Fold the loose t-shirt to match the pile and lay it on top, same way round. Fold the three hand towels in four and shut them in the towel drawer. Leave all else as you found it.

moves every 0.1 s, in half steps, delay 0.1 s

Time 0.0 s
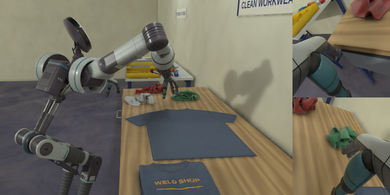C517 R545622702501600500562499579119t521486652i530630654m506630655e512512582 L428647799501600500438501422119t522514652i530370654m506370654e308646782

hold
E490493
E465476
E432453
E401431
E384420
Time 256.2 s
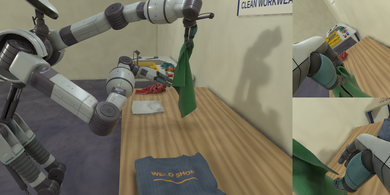C517 R531574599580547536541500409043t521527653i530590655m506590654e455592502 L563523615500597526498526403003t515457653i529436654m506433656e460486627

R536508504
R534508504
R536504504
R534506504
R530506503e504494503
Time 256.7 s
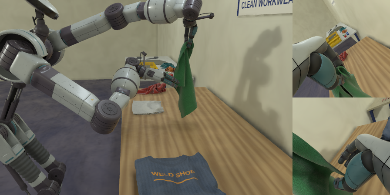C517 R540576600580547536541500409043t521527653i530590655m506590654e456591504 L563523615500597526498526403003t515457653i529436654m506433656e460486627

R522504502e504492501
hold
R502502500
hold
hold
hold
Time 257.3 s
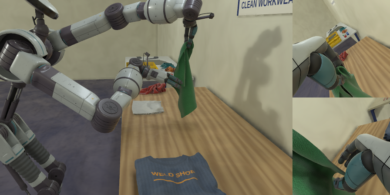C517 R544576600581547536541500409043t521527653i530590655m506590654e457590505 L563523615500597526498526403003t515457653i529436654m506433656e460486627

Rt500504500i500496500m500497500
Rt500506500i500494500m500495500
Ri500494500
Rt500505500i500494500m500495500
Rt500504500i500494500m500495500
Rt500504500i500494500m500495500
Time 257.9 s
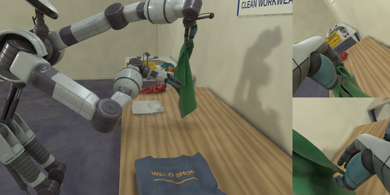C517 R544576600581547536541500409029t521534653i530582655m506584654e457590505 L563523615500597526498526403003t515457653i529436654m506433656e460486627

Rt500505500i500494500m500495500
Rt500505500i500494500m500495500
Rt500505500i500493500m500495500
Rt500505500i500493500m500495500
Rt500505500i500493499m500495500
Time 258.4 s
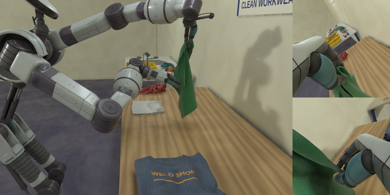C517 R544576600581547536541500409013t522541654i530572655m506576654e457590505 L563523615500597526498526403003t515457653i529436654m506433656e460486627

Rt500505500i500493499m500495500
Rt500505500i500494500m500495500
Rt500505500i500495500m500495500
Rt500507499i500494499m500495500
Rt500508499m500495500
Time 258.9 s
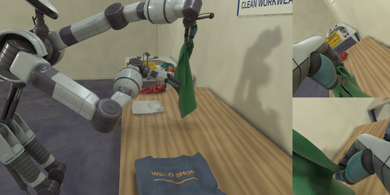C517 R544576600581547536541500409001t522545654i530565656m506568655e457590505 L563523615500597526498526403003t515457653i529436654m506433656e460486627

Rt500504499m500494500
Rt500506498m500497499
Rt501515495i499490496m500496497
Rt502526492i498484494m501494496
Rt503533487i498480491m501491495
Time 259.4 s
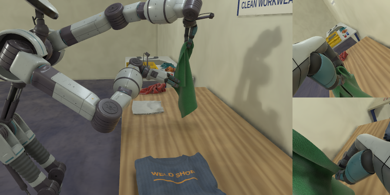C517 R544576600581547536541500409000t522544655i530563655m505564654e457590505 L563523615500597526498526403003t515457653i529436654m506433656e460486627

hold
hold
hold
hold
Rt502530488
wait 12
R498496498498498500500 L498500502500502500500
R497492493494494501500 L496502501500504500500
R494488491492492501500 L495502503500506500500e501498529
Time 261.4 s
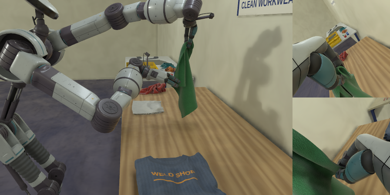C517 R544576600580547536541500409000t522547654i531564655m506563654e457590504 L563523615500597526497526403003t515457653i529436654m506433656e460486627

R492486488490492500500 L495502503500506500500
R492484488488490500500 L494502501498508500500
R492482486487488502500 L494500501498510500500
R489478484486486501500 L491502503500512500500e492478531
R487476481484484501500 L491506504500512502500e490480531
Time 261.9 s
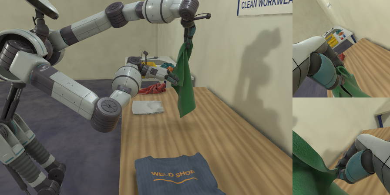C517 R542573597577551538549491413000t522547654i531564655m506563654e457586498 L562524616503597525490526404003t515457653i529436654m506433656e459484635

R487474479482484501500 L491504504500512502500
R487474479481482503500e502462456 L491502504500514500500
R487470481481482503500e500460453 L491502504498514500500
R487470479481482503500e498460455 L489502504498514500500
R489470480482482501500 L489502504498514500500
